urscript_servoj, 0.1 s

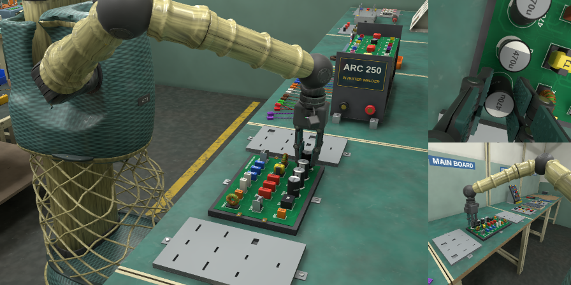R joints 125 23 49 94 -57 -67 -46, 786 -63 48, 0 0 -100, -99 -13 0, 27. Torso joints 455. Base. Camera 1155 -1192 639, -45 78 -43, 87 50 0
servoj([2.1808, 0.3958, 0.8597, 1.6320, -0.9869, -1.1625, -0.7996])
rq_move(193)
set_torso([0.455])
set_base([0.000, 0.000, 0.0000])

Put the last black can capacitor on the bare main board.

servoj([2.1769, 0.3937, 0.8557, 1.6346, -0.9898, -1.1544, -0.7970])
rq_move(255)
